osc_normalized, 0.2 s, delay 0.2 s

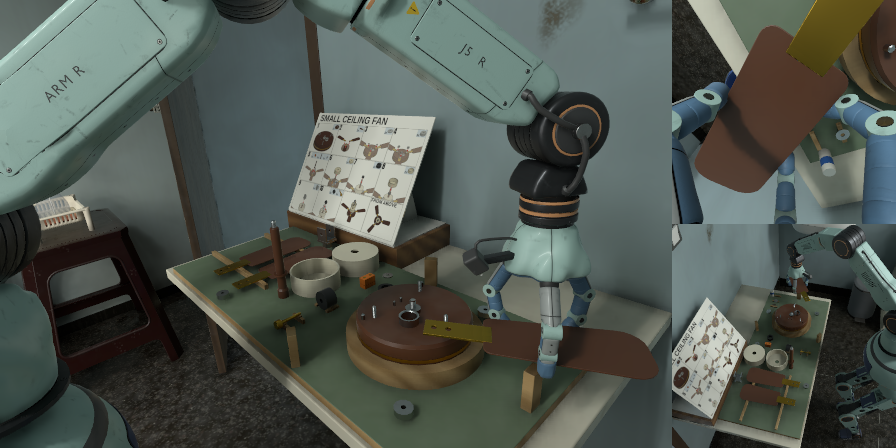R 398 -416 871, -4 -2 -100, 93 38 -4, 78, tips 0 -59 146, 33 22 146, -36 24 146. Base. Camera -80 -509 1198, 72 60 -35, 62 -78 -8

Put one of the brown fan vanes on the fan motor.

[-0.002, 0.001, -0.043, -0.018, 0.025, -0.305, 0.11, 0.000, 0.000, 0.000, 0.000, 0.000, 0.000, 0.000, 0.000, 0.000, 0.000, 0.000, 0.000]
